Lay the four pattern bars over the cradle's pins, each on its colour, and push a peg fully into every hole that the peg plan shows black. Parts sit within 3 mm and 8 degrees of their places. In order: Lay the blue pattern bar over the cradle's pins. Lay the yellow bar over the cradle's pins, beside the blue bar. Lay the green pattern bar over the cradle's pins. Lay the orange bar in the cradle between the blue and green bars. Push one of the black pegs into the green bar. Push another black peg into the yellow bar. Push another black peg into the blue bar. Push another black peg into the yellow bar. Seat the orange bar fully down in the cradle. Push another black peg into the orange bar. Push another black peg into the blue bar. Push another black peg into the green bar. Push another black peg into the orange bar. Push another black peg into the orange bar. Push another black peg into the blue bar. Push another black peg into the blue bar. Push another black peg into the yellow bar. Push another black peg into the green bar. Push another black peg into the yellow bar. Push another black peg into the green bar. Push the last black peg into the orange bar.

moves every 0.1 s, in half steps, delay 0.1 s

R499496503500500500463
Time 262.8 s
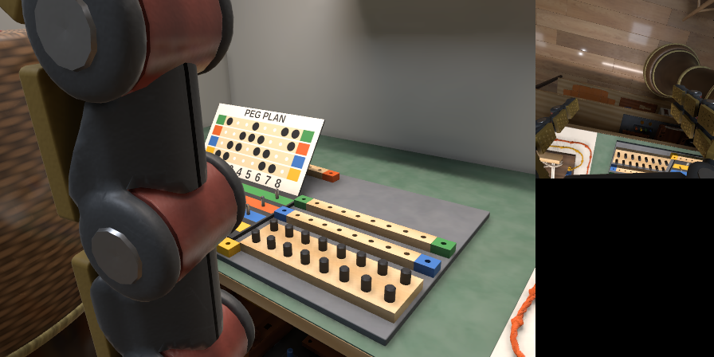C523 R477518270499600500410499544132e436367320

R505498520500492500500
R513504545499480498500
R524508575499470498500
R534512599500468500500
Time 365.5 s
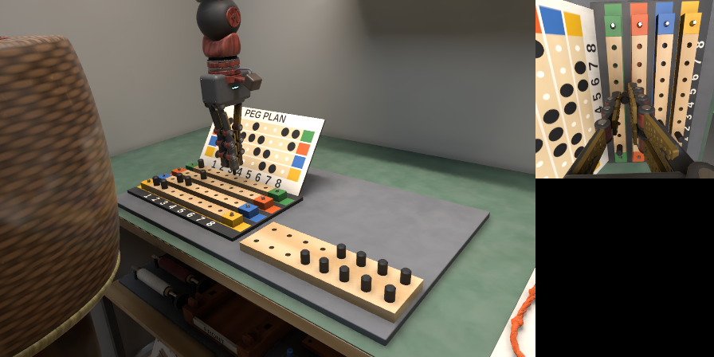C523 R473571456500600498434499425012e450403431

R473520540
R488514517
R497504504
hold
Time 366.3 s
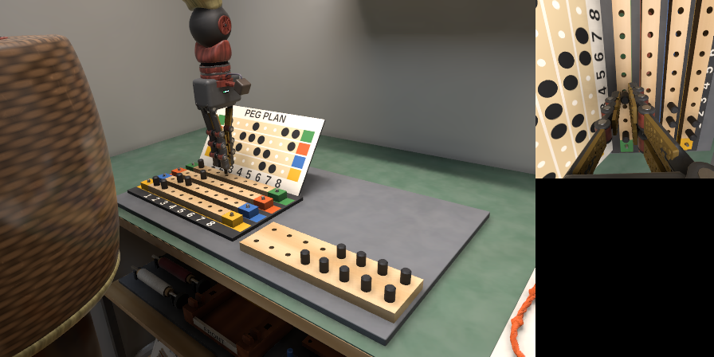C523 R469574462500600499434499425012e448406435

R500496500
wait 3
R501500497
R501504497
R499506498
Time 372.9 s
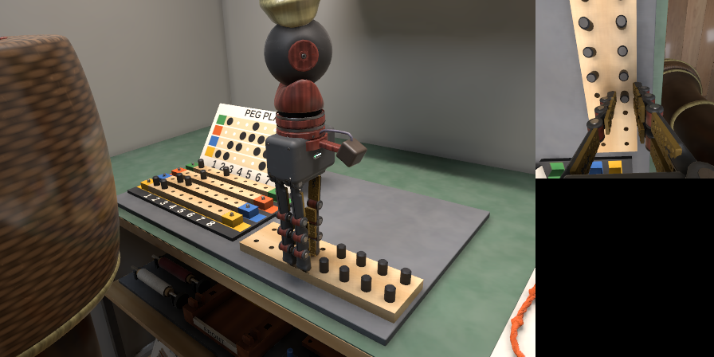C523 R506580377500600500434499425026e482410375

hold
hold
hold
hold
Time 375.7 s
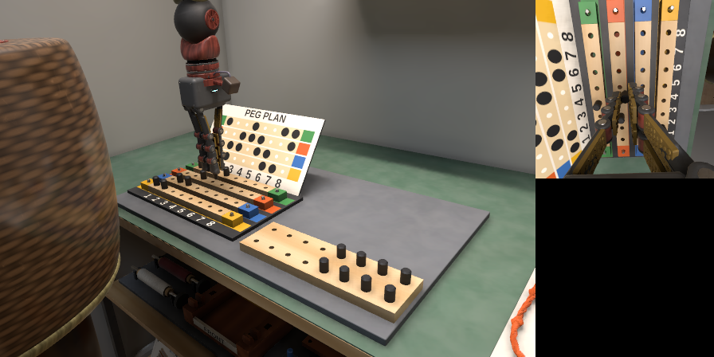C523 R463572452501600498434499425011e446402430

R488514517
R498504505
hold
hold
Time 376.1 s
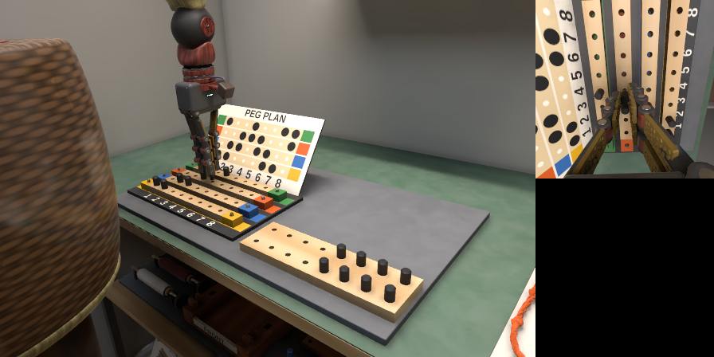C523 R462574454500600499434499425011e445404432

hold
R499500498
R499504498
R499506498
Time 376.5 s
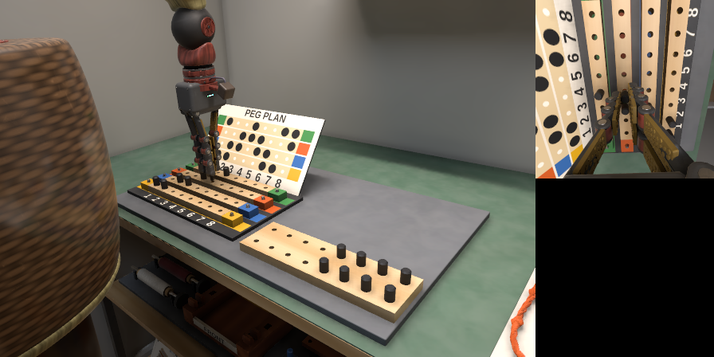C523 R462575454500600499434499425011e446405432

R499506498
R499510498
R499516498
R499524498
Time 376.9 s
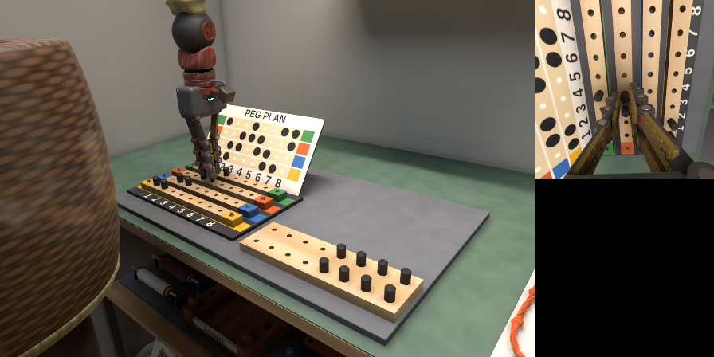C523 R462577454500600499434499425011e446406433

R498528496
R498524496
hold
hold
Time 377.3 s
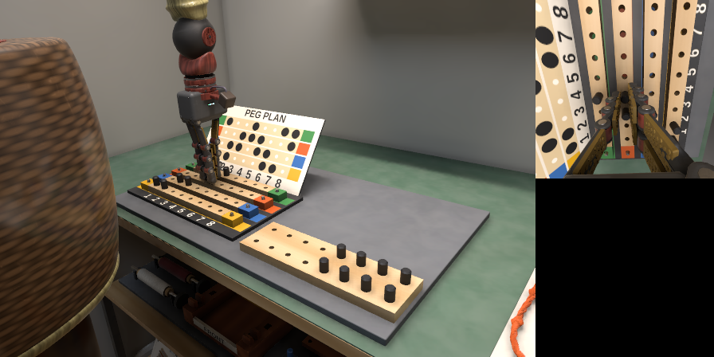C523 R462579454500600499434500425011e447408434

R498508496
R498502496500500500510
R498500496500500500509
hold
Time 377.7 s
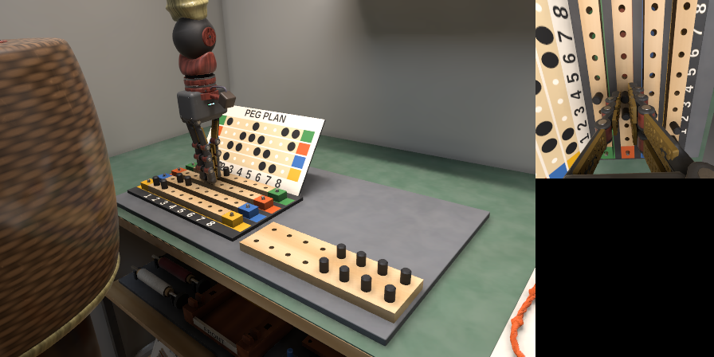C523 R462579454500600499434500425011e447408434

hold
hold
hold
R498492496
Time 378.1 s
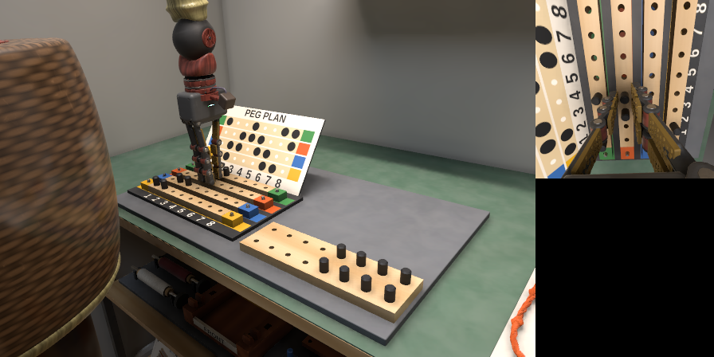C523 R462579454500600499434499425020e447408434

R502476495
R509462487500500500506
R527464464
R546476439
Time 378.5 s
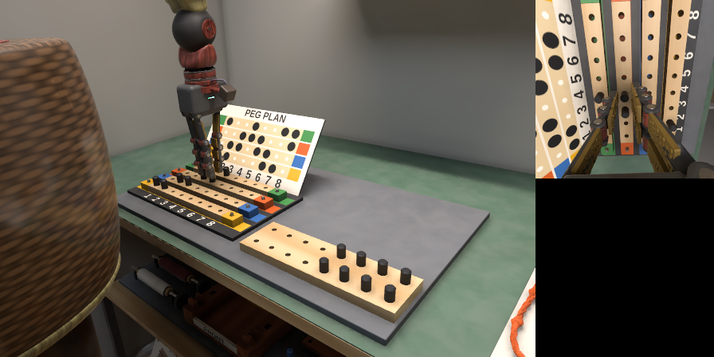C523 R464574451500600499434500425020e447403430

R562488422
R569494414
R570498411
R568498412
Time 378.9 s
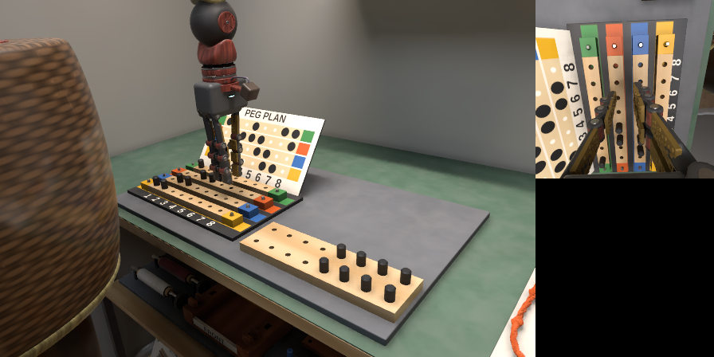C523 R478572434499600500434500425026e458402418

R566498413
R568498412
R568498412
R567498411
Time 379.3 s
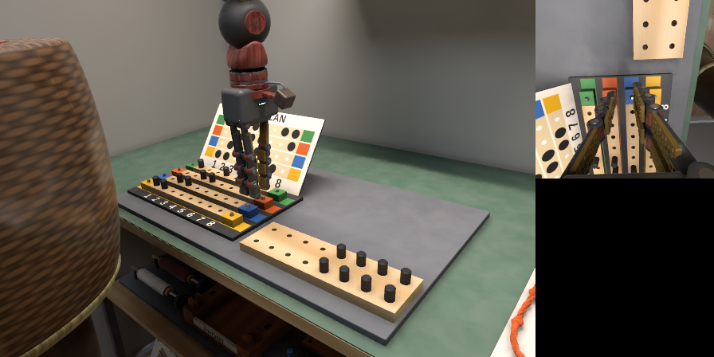C523 R492572416499600500434500425026e468402404

R568498412
R568496412
R566496413
R566496413
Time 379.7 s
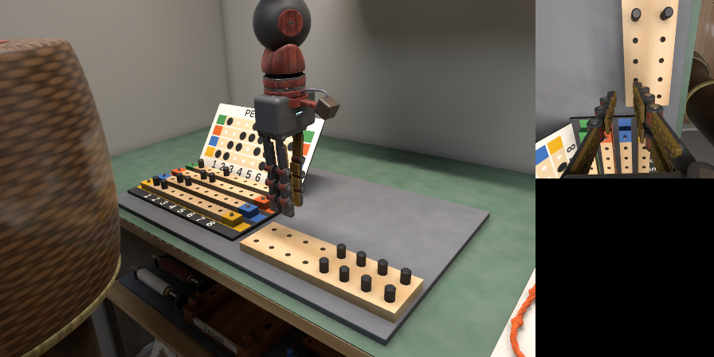C523 R506572398499600500434500425026e476403390

R566500413
R564502419
R548510436
R530514458
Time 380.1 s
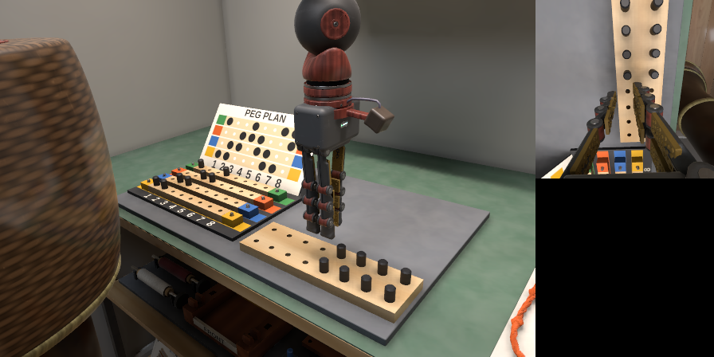C523 R518574382499600500434500425026e482407378

R514510479
hold
hold
hold
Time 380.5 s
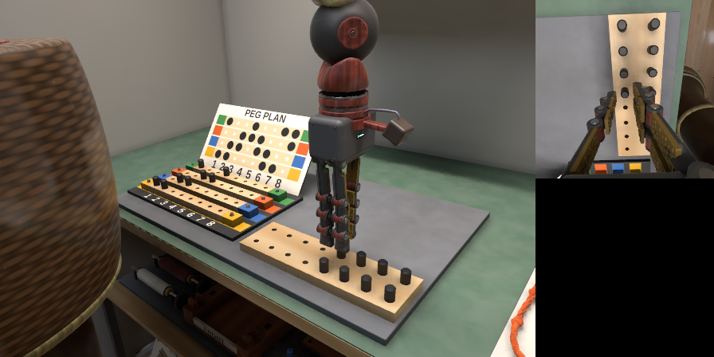C523 R520575379500600500434499425026e483408376

R499510498
R499522498
R497524499
R498516501
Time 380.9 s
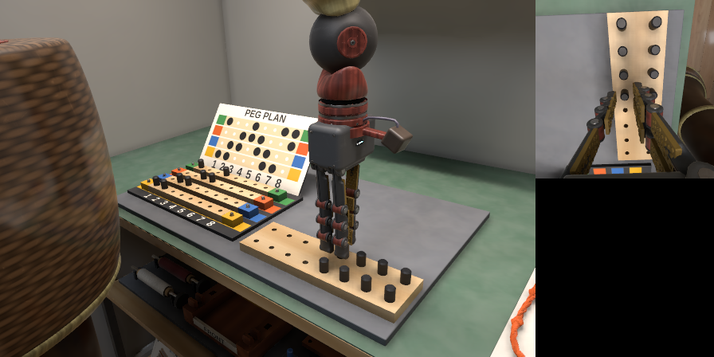C523 R520579379500600500434499425026e484412376

hold
R497500499
hold
R497496499499500498474
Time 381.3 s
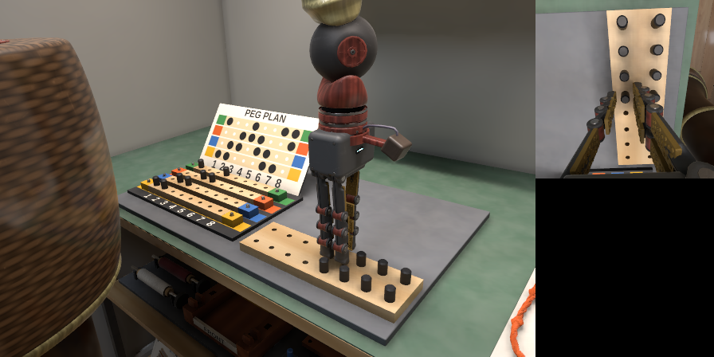C523 R520581379500600499434499425026e485413376

hold
R497496499
hold
hold
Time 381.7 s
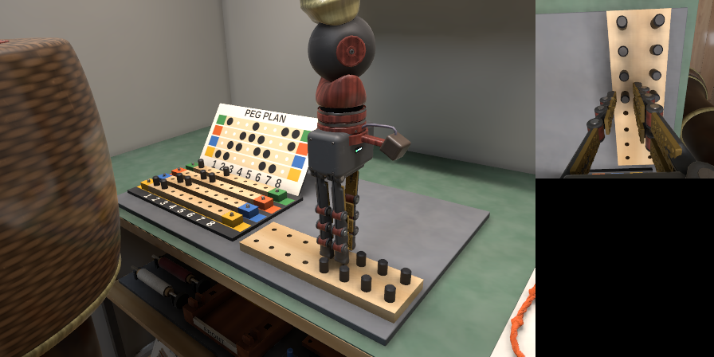C523 R520580379500600499434499425023e485413377

hold
hold
hold
hold
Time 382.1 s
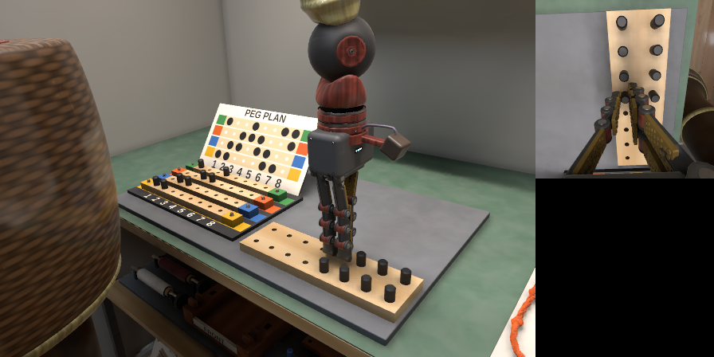C523 R520580379500600499434499425012e485413377

hold
R497492499
R497472499
R494450505
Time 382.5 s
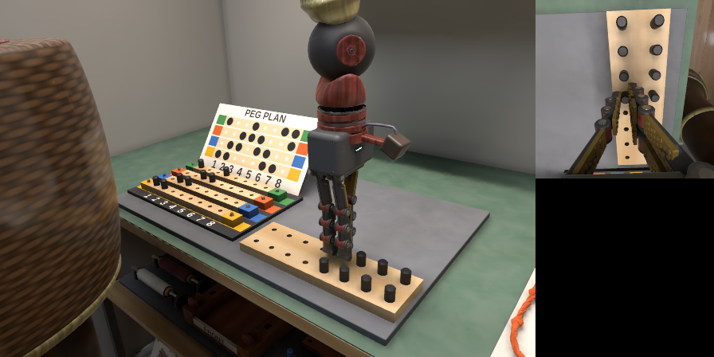C523 R520579379500600499434500425011e484411377

R476448528
R454460555501500502500
R436478577
R430490589
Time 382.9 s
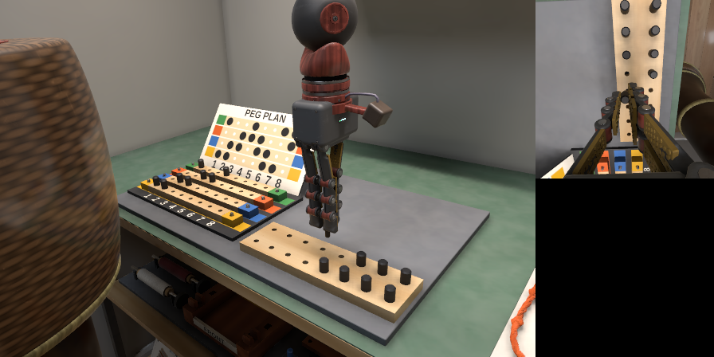C523 R513571389500600499433499425011e478403384

R426498593
R426498593
R426498593
R425498591
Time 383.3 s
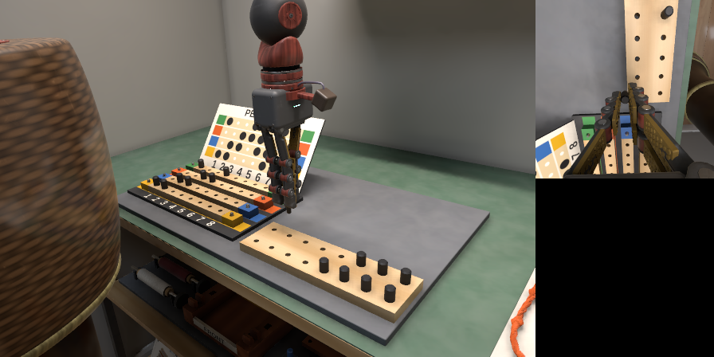C523 R498571409500600498434499425011e471401399

R423498592
R426496593
R424498594
R423498592
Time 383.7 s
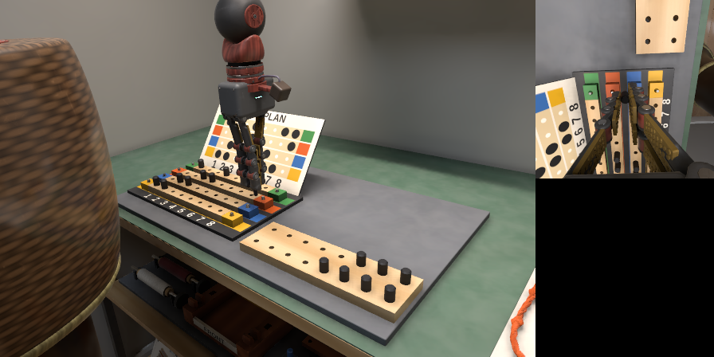C523 R483570429501600498434499425011e461400414

R425500591
R429504587
R443514569
R462520544
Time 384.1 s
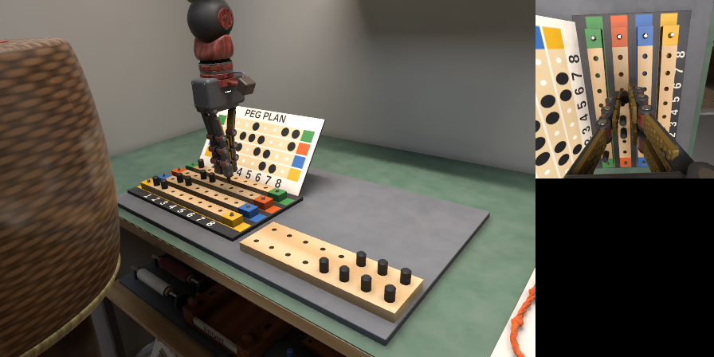C523 R470572446501600498434499425011e451402427

R481514521
R496504504
hold
hold
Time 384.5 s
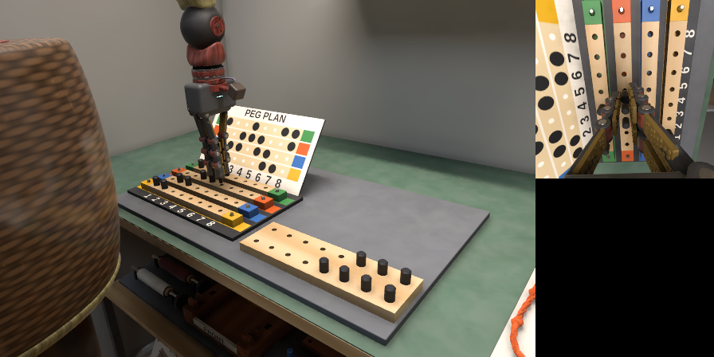C523 R468574449500600499434499425011e450404429

R499502498
R499504498
R499506498
R500506500
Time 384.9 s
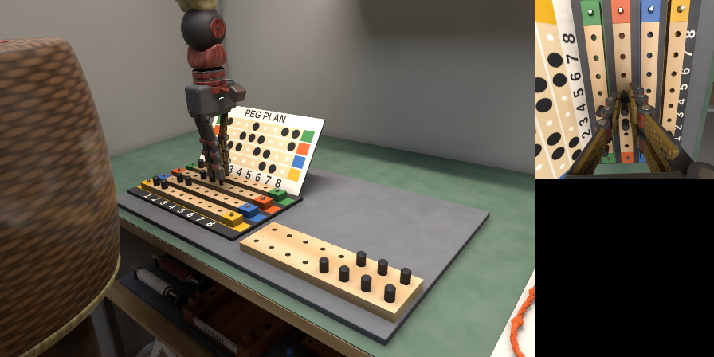C523 R468575449500600499434499425011e450405429

R499510498
R499516498
R499524498
R497528499
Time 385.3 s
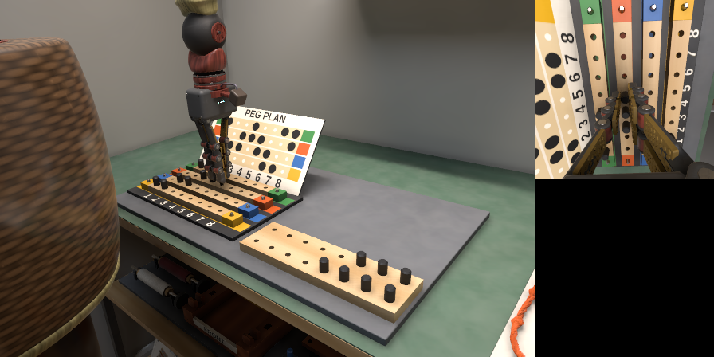C523 R468578449500600499434499425011e451407431

R496524497
hold
hold
R498508496
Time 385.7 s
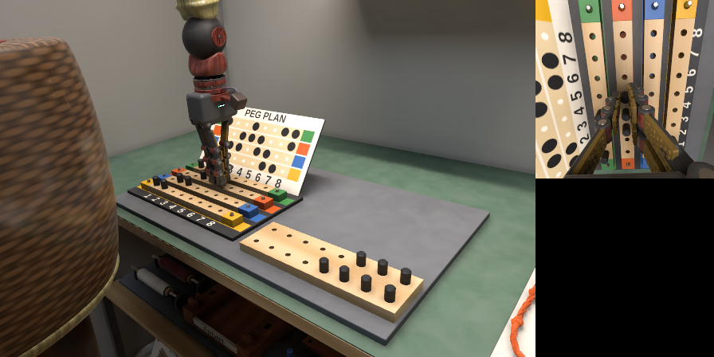C523 R468579449500600499434500425011e452408431

R498502496500500500510
R498500496500500500509
hold
hold
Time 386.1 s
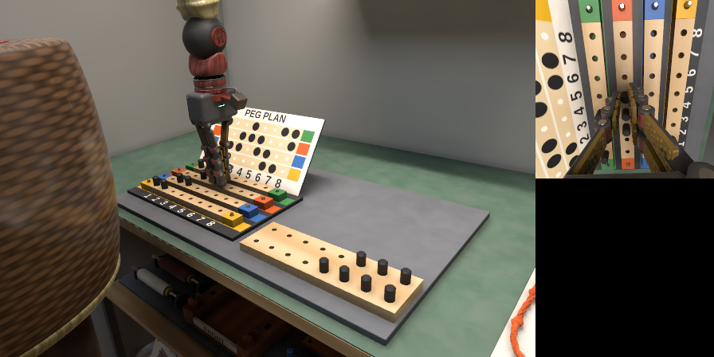C523 R468579449500600499434500425012e451408431

hold
hold
R499492498
R502476495
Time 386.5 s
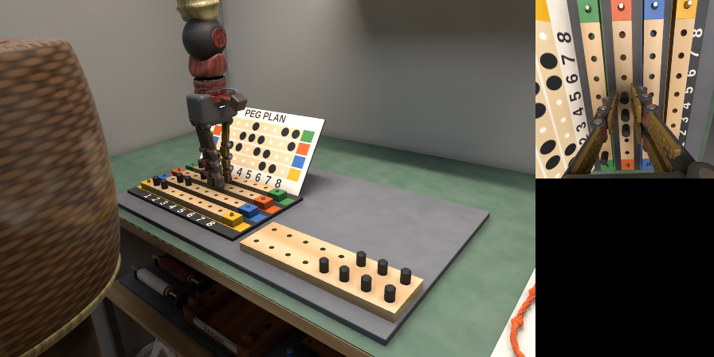C523 R468579449500600499434499425020e451408431

R508460485500500500506
R525462456
R541478426
R553492404
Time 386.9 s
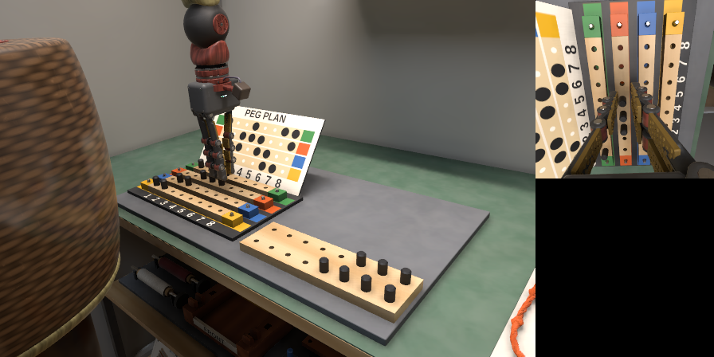C523 R472573441500600499434500425022e454402423

R561496398
R560498396
R558498397
R557498395
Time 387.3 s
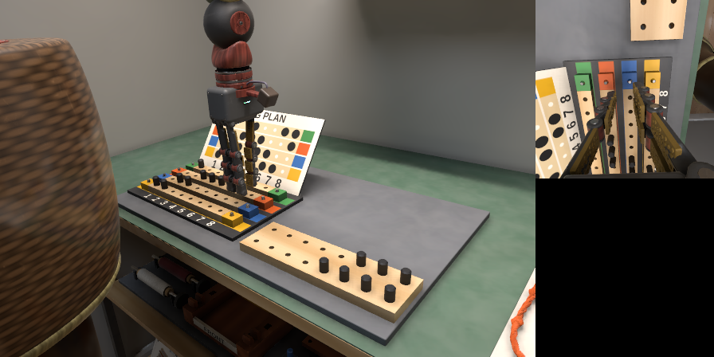C523 R485573420499600500434500425027e465401408

R558498397
R558496397
R561496398
R558498397
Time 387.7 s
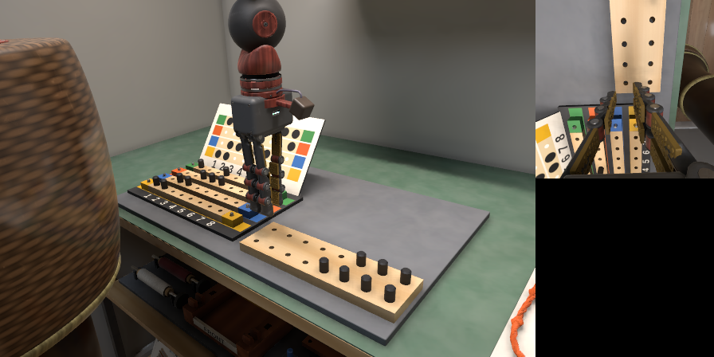C523 R497572399500600500434500425027e474401392

R558498397
R558498397
R556500402
R541510421
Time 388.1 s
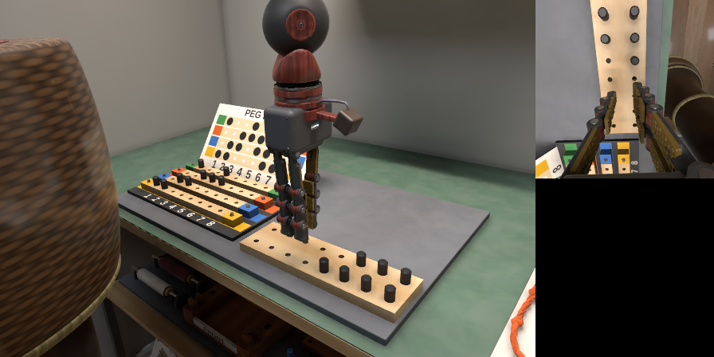C523 R509573378499600500434500425027e480403375

R530516447
R512512474
hold
hold
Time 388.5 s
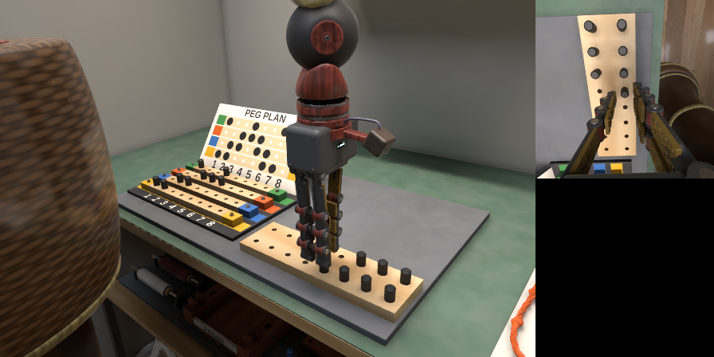C523 R513575371500600500434500425027e482406370

hold
R499510498
R499522498
R497526499
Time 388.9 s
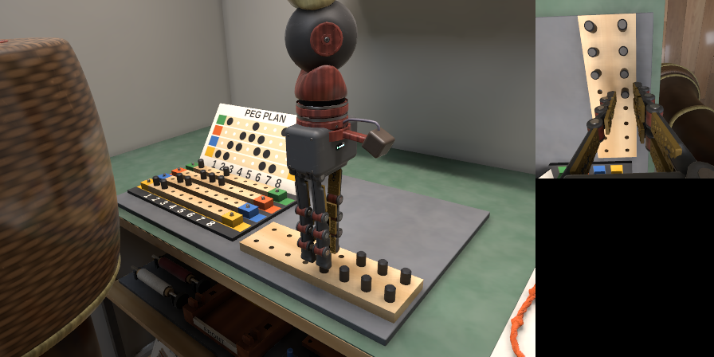C523 R513578371500600499434499425027e483408371

R497516499
R497506499
hold
hold
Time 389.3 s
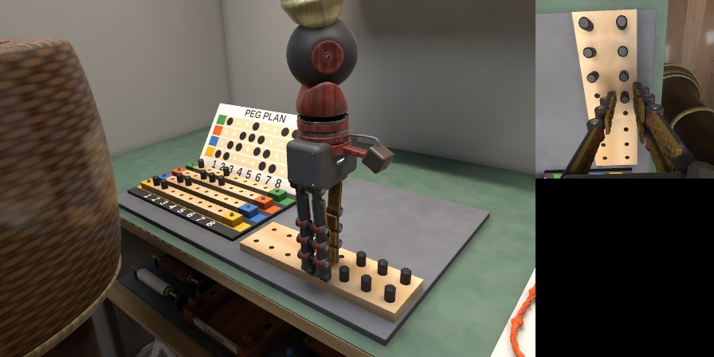C523 R513581371500600499434499425027e484411371

R497496499499500498474
hold
hold
hold
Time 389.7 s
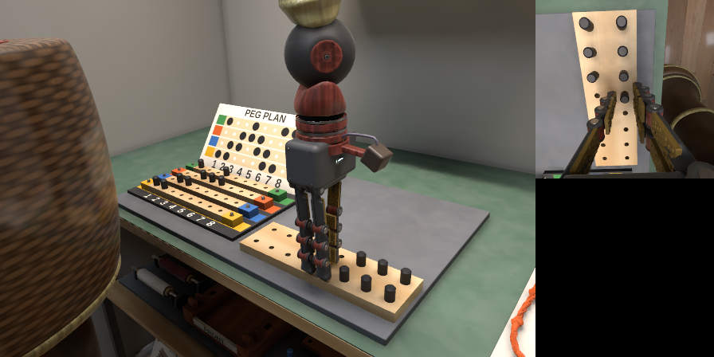C523 R513580371500600499434499425023e484411371

hold
hold
hold
hold
